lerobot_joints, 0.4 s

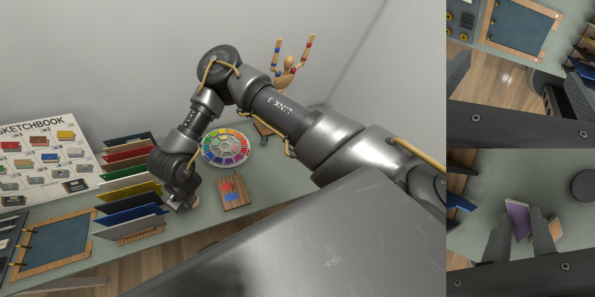R joints 92 -7 -119 119 -63 -27 1, 371 14 46, 22 14 -97, 52 -85 0, 22. L joints -29 136 22 111 -60 31 140, 456 440 309, 0 0 -100, 0 -100 0, 110. Torso joints 692. Base. Head -25 53. Camera 117 -30 639, 54 -25 -80, -42 -91 0
{"right_j1.pos": 91.8, "right_j2.pos": -7.2, "right_j3.pos": -119.3, "right_j4.pos": 118.5, "right_j5.pos": -62.8, "right_j6.pos": -27.2, "right_j7.pos": 0.8, "right_grip.pos": 20, "left_j1.pos": -28.8, "left_j2.pos": 136.2, "left_j3.pos": 22.0, "left_j4.pos": 111.1, "left_j5.pos": -59.7, "left_j6.pos": 30.7, "left_j7.pos": 140.4, "left_grip.pos": 100, "t1.pos": 691.7, "forward.pos": 0.0, "left.pos": 0.0, "turn_left.pos": 0.0, "pan.pos": -24.9, "tilt.pos": 53.1}

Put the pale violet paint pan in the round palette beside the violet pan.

{"right_j1.pos": 95.7, "right_j2.pos": 14.0, "right_j3.pos": -120.2, "right_j4.pos": 123.0, "right_j5.pos": -53.7, "right_j6.pos": -23.0, "right_j7.pos": -35.3, "right_grip.pos": 16, "left_j1.pos": -28.6, "left_j2.pos": 136.1, "left_j3.pos": 21.9, "left_j4.pos": 111.1, "left_j5.pos": -59.8, "left_j6.pos": 30.8, "left_j7.pos": 140.2, "left_grip.pos": 100, "t1.pos": 690.8, "forward.pos": 0.0, "left.pos": 0.0, "turn_left.pos": 0.0, "pan.pos": -24.8, "tilt.pos": 53.1}
